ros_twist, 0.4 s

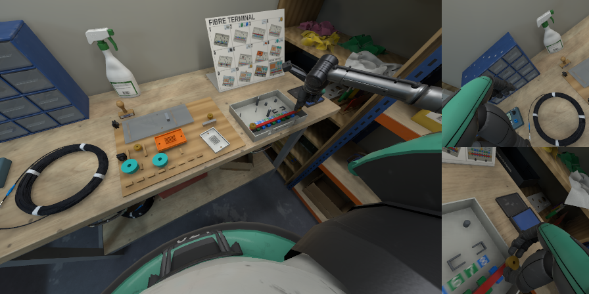R 471 -496 956, -1 1 -100, 56 -83 -1, 23, tips 17 28 124, 23 64 124, 6 67 125, -10 42 58, -22 41 52. L 361 378 1302, 0 -1 -100, -99 -16 0, 96, tips 15 12 123, 21 -106 124, 4 -106 125, -13 -107 122, -28 -104 102. Base. Head -18 52. Camera 95 -23 1363, 54 -19 -82, -30 -95 2

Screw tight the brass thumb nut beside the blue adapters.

right_twist: {linear: {x: -0.004, y: 0.004, z: 0.000}, angular: {x: 0.01, y: -0.02, z: 1.71}}
right_gripper: {position: 0.029}
right_thumb: {thumb_x: 0.000, thumb_y: -0.003, thumb_z: 0.000}
right_index: {index_x: 0.000, index_y: 0.007, index_z: 0.002}
right_middle: {middle_x: 0.000, middle_y: 0.000, middle_z: 0.000}
right_ring: {ring_x: 0.000, ring_y: -0.005, ring_z: 0.009}
right_little: {little_x: 0.002, little_y: -0.005, little_z: 0.007}
left_twist: {linear: {x: 0.000, y: 0.000, z: 0.000}, angular: {x: 0.00, y: 0.00, z: 0.00}}
left_gripper: {position: 0.096}
left_thumb: {thumb_x: 0.000, thumb_y: 0.000, thumb_z: 0.000}
left_index: {index_x: 0.000, index_y: 0.000, index_z: 0.000}
left_middle: {middle_x: 0.000, middle_y: 0.000, middle_z: 0.000}
left_ring: {ring_x: 0.000, ring_y: 0.000, ring_z: 0.000}
left_little: {little_x: 0.000, little_y: 0.000, little_z: 0.000}
cmd_vel: {linear: {x: 0.000, y: 0.000}, angular: {z: 0.000}}
head: {pan: 0.00, tilt: 0.00}
